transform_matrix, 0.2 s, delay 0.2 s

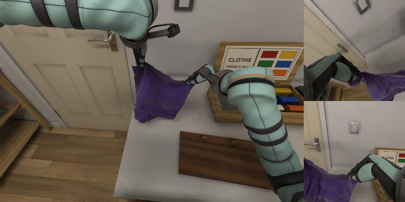R 535 -80 268, 32 62 -72, 94 -32 14, 0, tips 10 35 105, 18 37 104, 4 41 107. L 541 76 324, 7 -8 -99, -93 -37 -3, 0, tips 11 -34 104, 18 -39 105, 4 -40 106. Base. Head 5 38. Camera 159 8 564, 68 7 -73, 9 -100 -1
right matrix: 0.144 0.937 0.319 0.535 0.720 -0.320 0.616 -0.080 0.679 0.141 -0.720 0.268; gripper: 0.000; thumb: 0.010 0.035 0.105; index: 0.018 0.037 0.104; middle: 0.004 0.041 0.107
left matrix: 0.363 -0.929 0.068 0.541 -0.927 -0.367 -0.078 0.076 0.097 -0.034 -0.995 0.324; gripper: 0.000; thumb: 0.011 -0.034 0.104; index: 0.018 -0.039 0.105; middle: 0.004 -0.040 0.106
base: 0.000 0.000 0.000
head: 0.088 0.664

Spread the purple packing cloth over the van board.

right matrix: 0.092 0.982 0.168 0.533 0.818 -0.171 0.549 -0.086 0.568 0.087 -0.819 0.283; thumb: 0.016 0.063 0.089; index: 0.014 0.021 0.094; middle: 0.005 0.029 0.099
left matrix: 0.201 -0.979 0.037 0.537 -0.971 -0.204 -0.127 0.080 0.132 -0.010 -0.991 0.315; thumb: 0.016 -0.062 0.090; index: 0.015 -0.023 0.095; middle: 0.005 -0.029 0.099
